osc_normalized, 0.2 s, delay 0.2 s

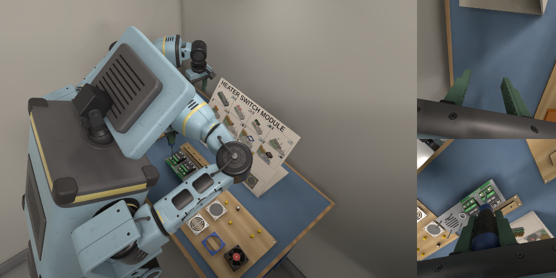R 333 64 199, 5 0 -100, 25 97 1, 29. L 600 317 126, 1 0 -100, -100 0 -1, 51. Base. Camera 79 -553 973, 36 53 -76, 85 -53 4

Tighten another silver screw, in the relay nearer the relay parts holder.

[-0.005, -0.004, 0.000, 0.008, 0.007, -0.718, 1.00, 0.000, 0.000, 0.000, 0.000, 0.000, 0.000, 0.08, 0.000, 0.000, 0.000]
